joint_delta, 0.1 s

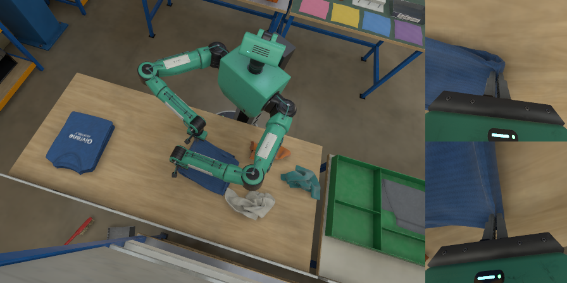R joints 93 22 -104 118 86 -78 75, 433 -19 882, 0 0 -100, 36 -93 0, 4. L joints 93 20 -103 89 92 -78 89, 614 45 881, 1 0 -100, 36 -93 0, 5. Torso joints 596. Base. Camera 786 351 2123, -31 -22 -93, -72 69 8

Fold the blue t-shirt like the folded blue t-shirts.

R500500501500501500500496 L501500501500500499500495
